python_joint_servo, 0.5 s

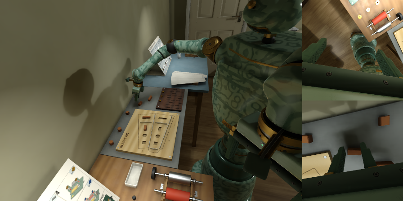R joints 49 80 -70 82 94 -64 63, 407 -591 59, 15 -13 -98, -62 -78 1, 34. L joints 140 50 -113 97 160 -122 85, 451 291 443, 0 0 -100, 0 -100 0, 110. Torso joints 354. Base. Camera 678 357 762, -30 -74 -60, -90 43 -8
right.servo_j([0.856, 1.398, -1.226, 1.440, 1.636, -1.114, 1.091])
right.gripper.move(0.034)
left.servo_j([2.435, 0.879, -1.969, 1.688, 2.794, -2.138, 1.490])
left.gripper.move(0.110)
torso.move(0.354)
base.move(0.000, 0.000, 0.000)

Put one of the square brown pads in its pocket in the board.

right.servo_j([0.787, 1.403, -1.206, 1.180, 1.743, -0.952, 0.800])
